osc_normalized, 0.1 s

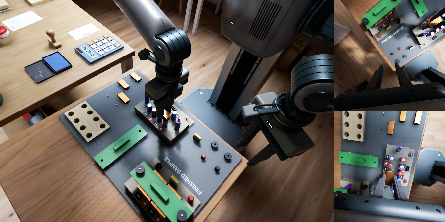R 542 11 113, 0 0 -100, -100 -3 0, 25. L 505 282 198, 0 0 -100, -42 -91 0, 42. Camera 825 264 662, -44 -37 -82, -73 68 8

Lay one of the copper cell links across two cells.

[0.000, -0.001, -0.030, 0.000, 0.000, 0.000, 1.00, 0.000, 0.000, 0.000, 0.000, 0.000, 0.000, 0.35]
